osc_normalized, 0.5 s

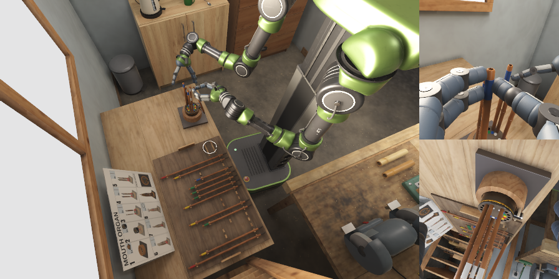R 464 -378 937, 18 66 -73, -90 -19 -39, 126, tips 0 -75 146, 12 74 147, -12 74 147. L 434 -182 1076, 79 -59 -17, -59 -81 4, 3, tips 0 11 145, 12 -10 146, -12 -10 147. Base. Camera 559 502 1911, -12 -43 -90, -96 28 0

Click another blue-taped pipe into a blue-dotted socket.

[0.000, 0.000, 0.000, 0.000, 0.000, 0.000, -1.00, 0.000, 0.000, 0.000, 0.000, 0.000, 0.000, 0.000, 0.000, 0.000, -0.014, -0.351, -0.029, -0.112, -0.224, -0.236, 1.00, 0.000, 0.000, 0.000, 0.000, 0.000, 0.000, 0.000, 0.000, 0.000, 0.000, 0.000, 0.000]
